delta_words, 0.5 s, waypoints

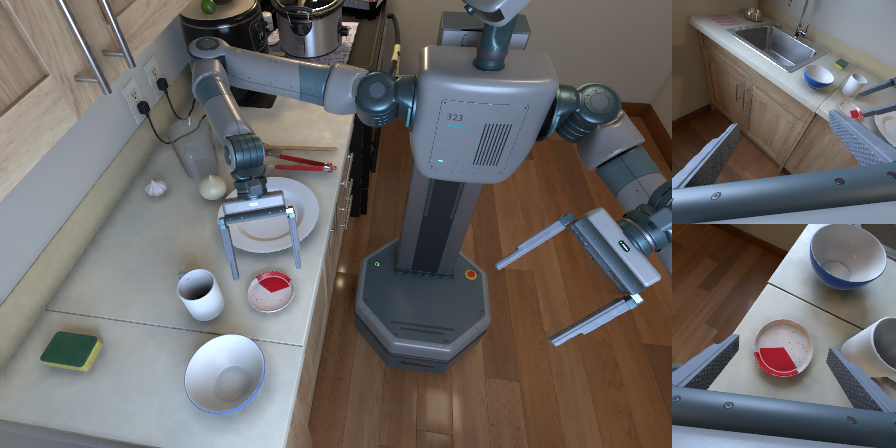R -170 747 507, 12 81 -57, -98 0 -20, 128. L 298 576 323, -81 50 -31, -52 -36 77, 128. Camera 819, -2 76 65, 100 2 0

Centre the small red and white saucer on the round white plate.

R right 1 down 4 near 8 cw 1 open 1 L away 1 tipaway 0
